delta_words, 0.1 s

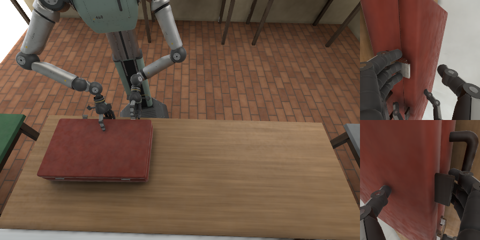R -451 997 569, 12 85 -51, 4 51 86, 97, tips 0 -60 145, 23 55 147, 0 55 146, -23 55 147. L -283 965 611, -4 39 -92, -2 -92 -39, 61, tips 0 40 145, 23 -38 146, 0 -39 146, -23 -38 146. Base. Camera 1100, 1 86 51, 100 -1 0

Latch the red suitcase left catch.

R left 1 down 8 away 1 tipaway 2 close 15t500515502i500500500m500500500r500500500 L up 2 near 9 tipnear 1 close 15t500500500i500500500m500508501r500502500 B500500500
